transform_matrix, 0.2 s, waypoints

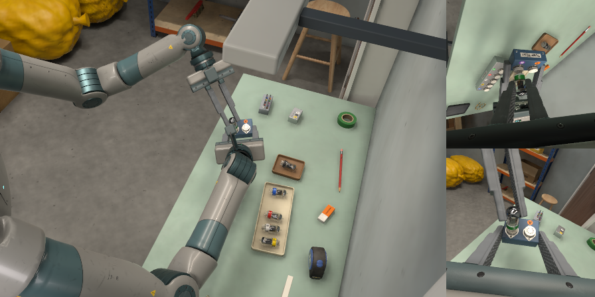R 744 86 963, 45 78 -43, 89 -41 19, 69. L 716 101 1010, 17 -73 -67, 96 -2 28, 20. Camera 275 -699 1942, 30 58 -76, 91 -42 4
right matrix: 0.030 0.893 0.448 0.744 0.467 -0.409 0.784 0.086 0.884 0.185 -0.430 0.963; gripper: 0.069
left matrix: 0.215 0.961 0.175 0.716 0.688 -0.023 -0.725 0.101 -0.693 0.276 -0.666 1.010; gripper: 0.020

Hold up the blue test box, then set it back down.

right matrix: 0.030 0.894 0.448 0.743 0.462 -0.410 0.787 0.086 0.886 0.184 -0.425 0.967; gripper: 0.059
left matrix: 0.223 0.961 0.162 0.718 0.694 -0.039 -0.719 0.102 -0.685 0.273 -0.675 1.007; gripper: 0.000
